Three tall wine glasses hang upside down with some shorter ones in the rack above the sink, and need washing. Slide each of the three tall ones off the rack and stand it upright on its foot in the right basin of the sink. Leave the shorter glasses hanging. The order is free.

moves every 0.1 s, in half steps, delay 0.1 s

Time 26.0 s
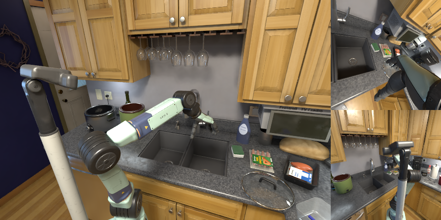C523 R545612434500600500591500541096t515488623i521606624m504606625r487607622l472604602e450579359

hold
R501492508498494500500
R502480518496486498500
R502464534491476495500
R501452544481468488500
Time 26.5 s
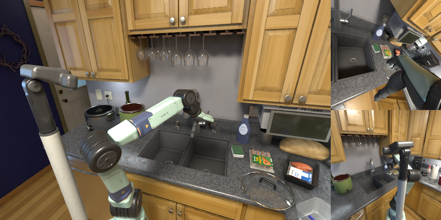C523 R546611435500600499590500543096t515488623i521606624m504606625r487607622l472604602e450578360

R499446554468464478500
R496442562456462466500
R496446562447468457500
R495450560444472449500
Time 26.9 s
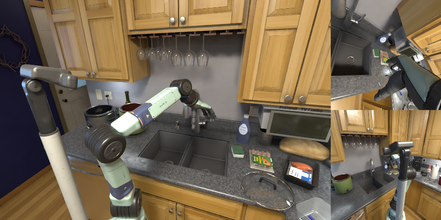C523 R546601444517597481578499563096t515488623i521606624m504606625r487607622l472604602e453576367

R495456556442480445500
R495458556443482443500
R497460556443488441500
R497462556443490441500
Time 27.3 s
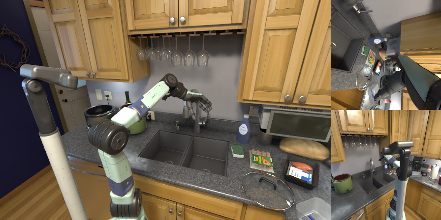C523 R546592453550574456569498573096t515488623i521606624m504606625r487607622l472604602e453575375

R499464554443494439500
R501464555443498441500
R503464555443500441500
R505466555441502440500
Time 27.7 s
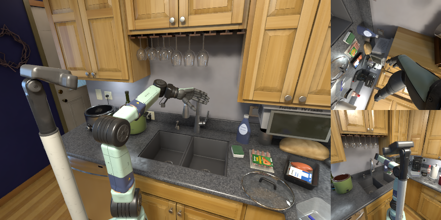C523 R547584461571534439565498576096t515488623i521606624m504606625r487607622l472604602e454574383

R505468555441504442500
R507470555439506442500
R508468553438508444500e495508576
R512470552436508446500
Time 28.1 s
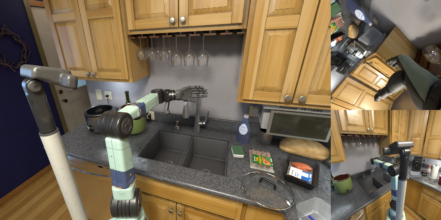C523 R548577471573486434567501574096t515488623i521606624m504606625r487607622l472604602e454575395

R512468552436508448500
R514470552434508450500
R514470550434508450500
R514472550431508451500
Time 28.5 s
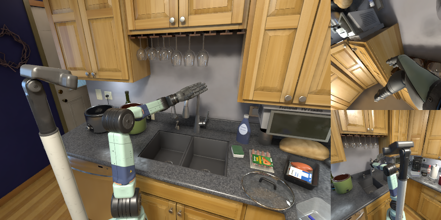C523 R549569480559441445572506569096t515488623i521606624m504606625r487607622l472604602e453577407

R516470548431508453500
R516470550429506455500
R519468555429506457500
R520464563430506459500
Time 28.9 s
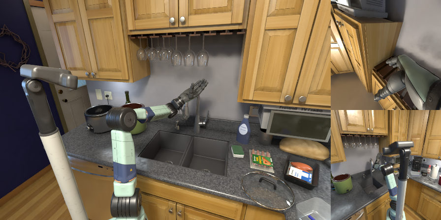C523 R551563490535410473577512562096t515488623i521606624m504606625r487607622l472604602e454579415

R521462575440506464500
R522460583453506474500
R518466581470504484500e510522554
R514474564
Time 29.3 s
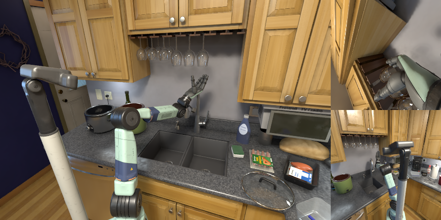C523 R553556505515401505582515555096t515488623i521606624m504606625r487607622l472604602e457581421

R509486543
R504492521
hold
hold
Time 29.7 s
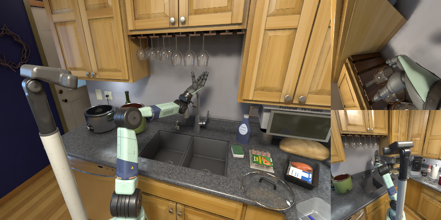C523 R555553512513401508583515554096t515488623i521606624m504606625r487607622l472604602e458584428

hold
R509498511
R517494524
R529488542
R536482553500502500500
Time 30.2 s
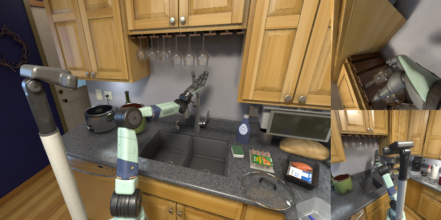C523 R556553513513401508583516554096t515488623i521606624m504606625r487607622l472604602e458585429

R536472553
R531464546
R519454527
R510452513
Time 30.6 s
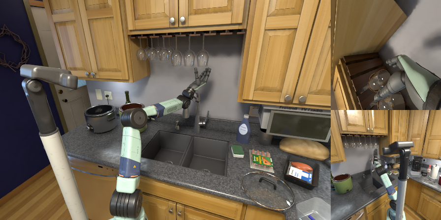C523 R561549522513401508583515553096t515488623i521606624m504606625r487607622l472604602e463590438

R502448502
R500450500
R498454500
R500462500
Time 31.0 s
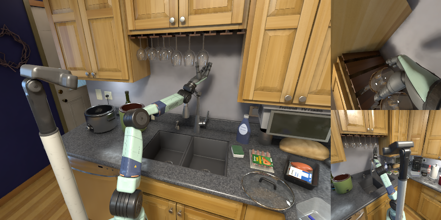C523 R563540524513401508583515553096t515488623i521606624m504606625r487607622l472604602e465591439

R500476500
R500488500
hold
hold
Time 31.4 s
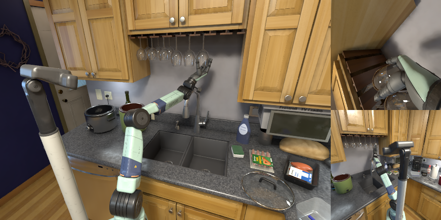C523 R563535524513401508583515553096t515488623i521606624m504606625r487607622l472604602e465591439

Rt500505501i500495501m500494500r500494500l500496502
Rt500512501i500488501m500488500r500488500l500491505
Ri500486501m500488500r500488500l500492504
Rt500513500i500488500m500488500r500488500l501494503
Rt500512500i500489500m500488500r500488500l501492503
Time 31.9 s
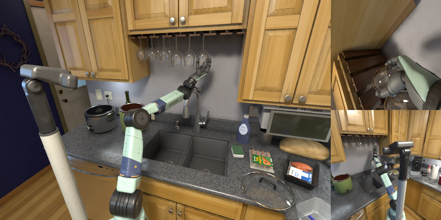C523 R562535524513401508583516553079t515499624i521592626m504594625r488595622l472596606e465591439

Rt500513500i500489500m500488500r500488500l500492502
Rt500502500i500501500m500497500r500495500l500492502
Rt500511500i500499500
Rt501522499i500493500m500498500
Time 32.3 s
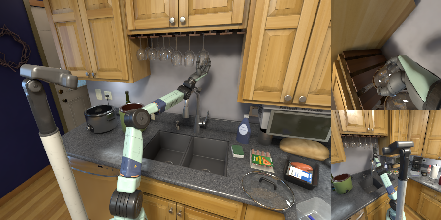C523 R562535524513401508583516553065t515506624i521586626m504586626r488583622l472587609e465591439

Rt501529496i500487499m500494499
R500498500t501526497m500492499r500495500
R499492496t501527495i499484498m501488498l500497500
R497486492
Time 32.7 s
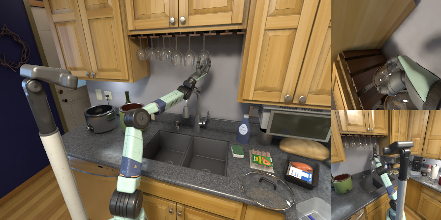C523 R562535524513401508583516553061t516510625i522585626m504588625r487584622l472586610e465591439

R491486475
R483490460t500528496r501495499
R477494443
R472496434
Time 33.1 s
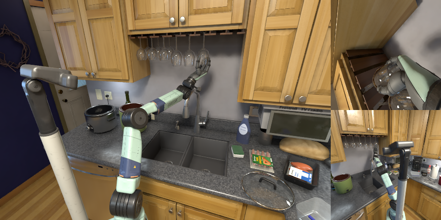C523 R561533519513401509583516553061t516509625i521584625m504587625r487583622l472583610e464589436

R471498428
R469500426
R468502417
R467510409504500502500
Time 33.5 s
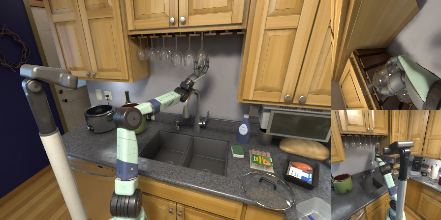C523 R556533507513401509583516553061t516509625i521584625m504586625r488583621l472583610e459582423

R470536400517500510500
R476564400534500520500
R486584416551500530500
R494588437562500536500
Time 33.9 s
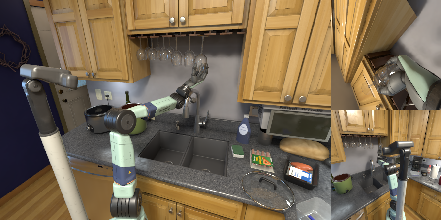C523 R552540490521402498582516555061t516509625i521584625m504586625r488583621l472583610e455577407

R501584458568498541500t499529495i499487499m501491499
R506580468569498543500
R507576475569498543500
R511574479569500543500
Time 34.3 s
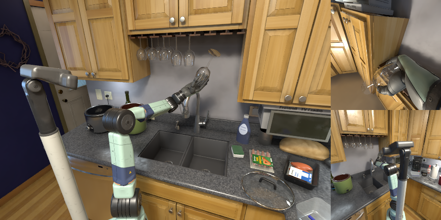C523 R553555480543418463578513562061t516509625i521584625m504587625r488583621l472583610e454576406

R510572481569500543500
R512572481569498545500
R514572484569498545500
R514570484567498545500
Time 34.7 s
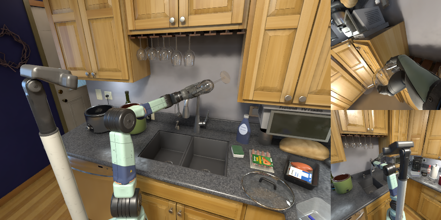C523 R555569475561453437574507566061t516509625i521584625m504587625r488583621l472583610e454577409

R516570484567498545500
R516570482567498545500
R518570484567498545500
R518572484567498543500
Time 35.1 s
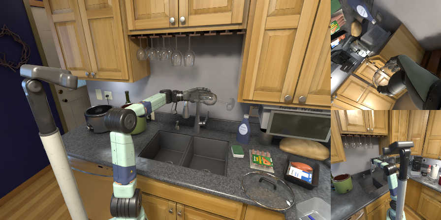C523 R558583472569498427573501569061t516509625i521584625m504587625r488583621l472583610e455577408

R518572484567498545500
R518572482567498545500
R520572482567498545500
R520572482567498545500
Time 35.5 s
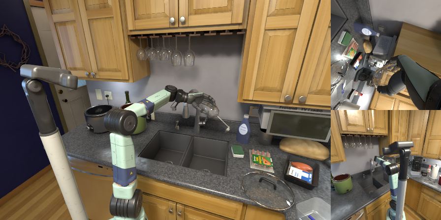C523 R562598470564544437573493568061t516509625i521584625m504587625r488583621l472583610e457576403

R522574485567498545500
R522576485567498547500
R524578487567498547500
R524580487565498546500
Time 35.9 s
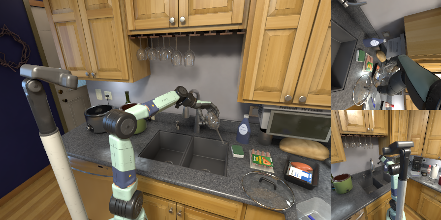C523 R565613468546580462575488565061t516509625i521584625m504587625r488583621l472583610e457575397

R526590487565498544500
R528600487561498542500
R528604489552500535500
R525598495537500527500
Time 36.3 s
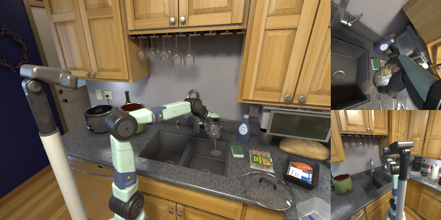C523 R568629467522597496578485561061t515509625i521584625m504587625r488583621l472583610e459575395

R518580498522500515500
R514558500511500507500e515504522
R506534501
hold
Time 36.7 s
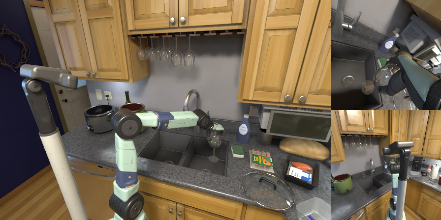C523 R571643468513599509579484559061t515509625i521584625m504587625r488583621l472583610e463576398

hold
hold
hold
R498514502
R498532502
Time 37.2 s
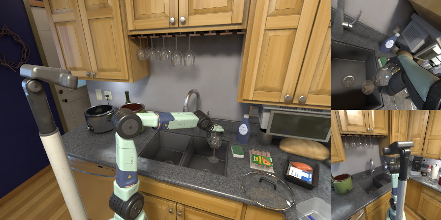C523 R571644468513599509579484559061t515509625i521584625m504587625r488583621l472583610e463576399

R494560503
R494580503
R492604503
R492620503
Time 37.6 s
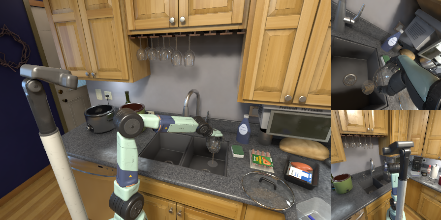C523 R570654468513599509579484559061t515509625i521584625m504587625r488583621l472583610e464576401

R492630501
R494632501
R498620500
R500606500
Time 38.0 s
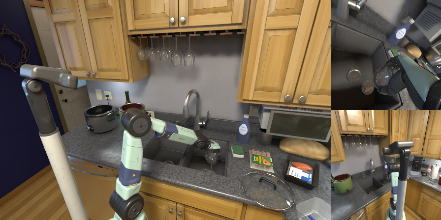C523 R569676469513599509579484559061t515509625i521584625m504587625r488583621l472583610e471578405

R500580500
R498560500
R500540500
R500530500
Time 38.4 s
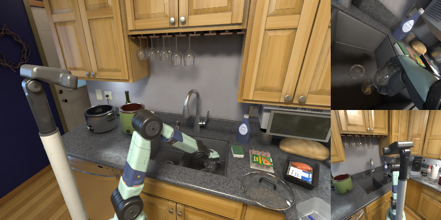C523 R569690469513599509579484559061t515509625i521584625m504587625r488583621l472583610e482581405

R500522500
R500520500
hold
hold
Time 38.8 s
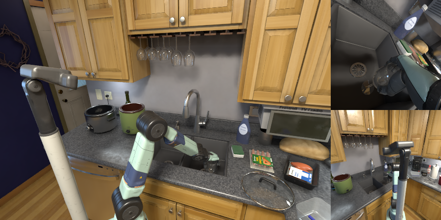C523 R569695469513599509579484559061t515509625i521584625m504587625r488583621l472583610e487582404

hold
Rt499522497i499490499m500493499r500497500
Rt500507500i500497500m500498500r500499500
R500502500t500499500i500501500m500501500r500501500l500501500
R500500500t500497500i500503500m500503500r500503500l500504500
R500498500t500495500i500505500m500505500r500505500l501503500
R500494500t500483499i500517500m500516500r500515500l500515495
R500482500t500480498i499517500m500517500r500517500l500517494
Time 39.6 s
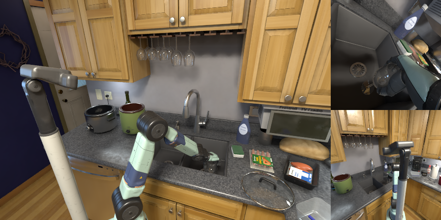C523 R569695469513599509579484559070t515504625i522589625m504591625r487587621l473587609e487582404

R500470500t500486498i499511499m500512500l499515494
R500454500t500495499i500505499r500508500l499507496
R500440500r500505500
R498414500
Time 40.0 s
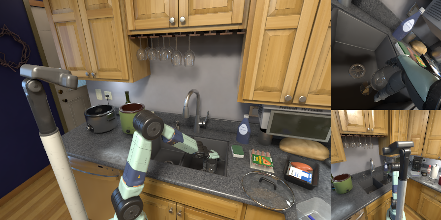C523 R569689469513599509579484559096t515487623i521602625m504606625r487605622l472603603e483581405

R498392500i500503499
R492366501
R486350502498500500500
R475340503
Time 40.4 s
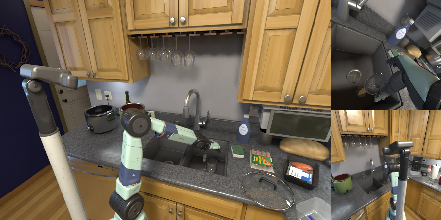C523 R569673469513599509579484559096t515487623i521605624m504606625r487607622l472601604e471578405

R465340504496498500500
R455342507489498493500
R449348508476498483500
R448364512459500471500
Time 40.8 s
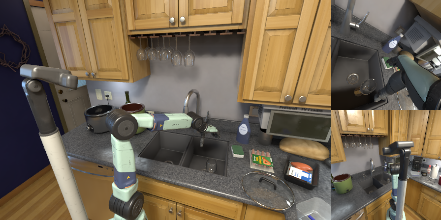C523 R562643470515599506578485560096t515487623i521606624m504606625r487607622l472601604e459575396

R452386510444500461500
R458406513437500454500
R460418513434500450500
R462426515432500449500
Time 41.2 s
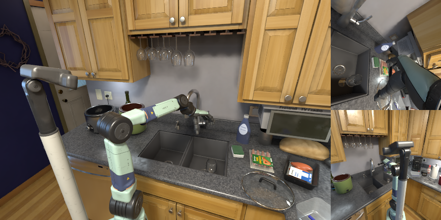C523 R555623470537590476575486565096t515487623i521606624m504606625r487607622l472601604e455574389

R462430517432498449500
R464434518431498451500
R465436520431498451500
R469436522431500451500
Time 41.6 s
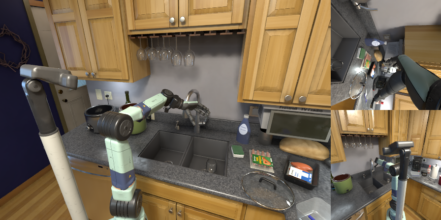C523 R549609471560559447571491570096t515487623i521606624m504606625r487607622l472601604e455575392

R471438525434500450500
R472438529434500450500e490506547
R474440531434498450500
R476440533432500449500
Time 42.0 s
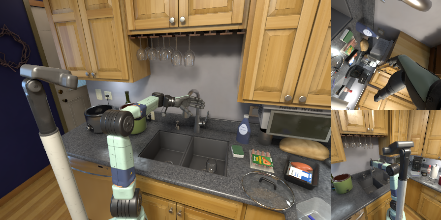C523 R545596475572515432569497573096t515487623i521606624m504606625r487607622l472601604e454575400

R480442534432500449500
R483446536433500452500
R485446538433500452500
R489448543433498452500
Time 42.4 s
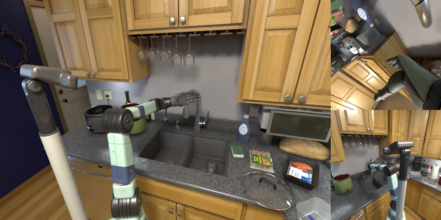C523 R541584481570467436569505572096t515487623i521606624m504606625r487607622l472601604e453577406

R490446545434498450500
R492448547434498450500
R494448548434500450500
R498450550434500450500
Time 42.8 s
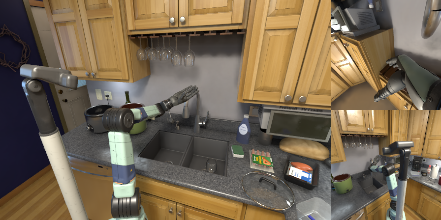C523 R539575488556431454570511570096t515487623i521606624m504606625r487607622l472601604e452577410

R500448552434500450500
R502444565436498450500
R501436577439498452500
R502436585452498464500
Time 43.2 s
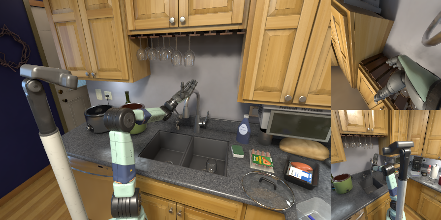C523 R537563501527404491575515565096t515487623i521606624m504606625r487607622l472601604e453578412

R502440583467500476500e499512538
R501452571481500488500
R499466554
R498480530
